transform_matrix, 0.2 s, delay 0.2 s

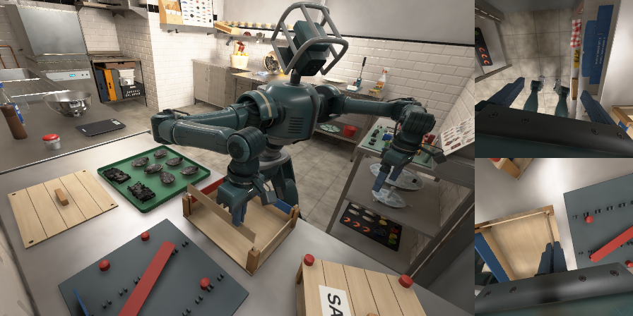R 343 -476 143, 1 0 -100, 24 -97 0, 3. L 463 36 153, 0 0 -100, 0 -100 0, 110. Base. Camera 636 -716 543, -69 52 -51, 56 82 8
right matrix: 0.971 0.238 0.005 0.343 0.238 -0.971 -0.003 -0.476 0.005 0.004 -1.000 0.143; gripper: 0.003
left matrix: 1.000 0.001 0.000 0.463 0.001 -1.000 0.000 0.036 0.000 0.000 -1.000 0.153; gripper: 0.110
base: 0.000 0.000 0.000

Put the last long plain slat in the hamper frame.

right matrix: 0.971 0.237 0.037 0.345 0.236 -0.972 0.011 -0.477 0.038 -0.002 -0.999 0.131; gripper: 0.000
